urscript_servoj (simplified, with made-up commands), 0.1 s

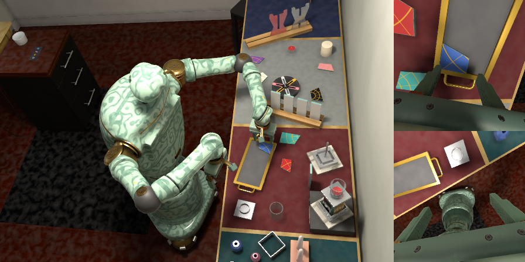R joints 127 33 -99 106 -102 108 -143, 452 -124 249, 0 0 -100, 0 -100 0, 110. L joints 91 40 -88 98 116 -106 5, 514 195 63, -1 1 -100, -100 -7 1, 66. Torso joints 273. Base. Camera 912 -750 1635, -37 46 -81, 89 43 -17
right: servoj([2.2134, 0.5762, -1.7361, 1.8584, -1.7784, 1.8886, -2.5002])
right: rq_move(0)
left: servoj([1.5909, 0.7057, -1.5423, 1.7131, 2.0254, -1.8428, 0.0886])
left: rq_move(102)
set_torso([0.273])
set_base([0.000, 0.000, 0.0000])

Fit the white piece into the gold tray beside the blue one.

left: servoj([1.6214, 0.8704, -1.5511, 1.9016, 2.0603, -1.8575, 0.1634])
left: rq_move(93)
set_base([0.000, 0.000, 0.0001])
